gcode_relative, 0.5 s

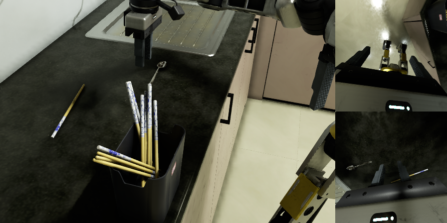R 395 -407 148, 5 1 -100, 73 69 4, 35. L 341 125 296, 0 0 -100, 0 -100 0, 110. Camera 732 363 596, -38 -72 -59, -89 46 1

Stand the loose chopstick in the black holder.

T1 G91 G1 X82.3 Y-3.0 Z-22.0 A1.7 B-0.9 C-20.5 S34.9
T2 G91 G1 X0.1 Y22.6 Z0.3
